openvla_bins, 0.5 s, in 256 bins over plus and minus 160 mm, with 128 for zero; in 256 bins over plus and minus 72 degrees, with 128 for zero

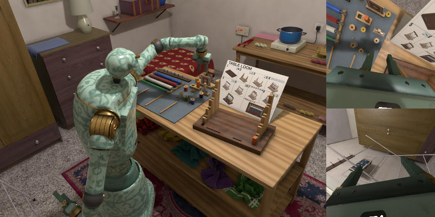R -559 467 1342, -77 -59 25, -2 41 91, 110. L 266 -260 1656, 18 69 70, 85 25 -47, 36. Base. Camera 1767, -7 -83 -56

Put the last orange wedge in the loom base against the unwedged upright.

128 128 128 128 128 128 255 124 125 223 128 138 135 84 128 128 128
